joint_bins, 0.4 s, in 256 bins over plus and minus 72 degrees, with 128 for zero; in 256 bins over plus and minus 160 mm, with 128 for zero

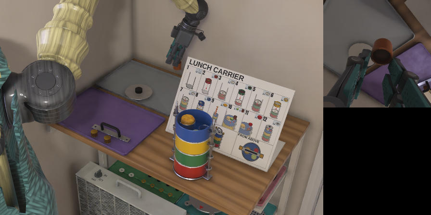R joints 123 20 -45 85 -127 63 28, 659 -694 1075, 12 32 -94, -95 30 -3, 31. Torso joints 815. Base. Camera -882 -268 1985, 79 -20 -59, -23 -97 2

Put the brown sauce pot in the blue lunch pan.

146 115 123 159 129 122 120 56 129 128 128 128
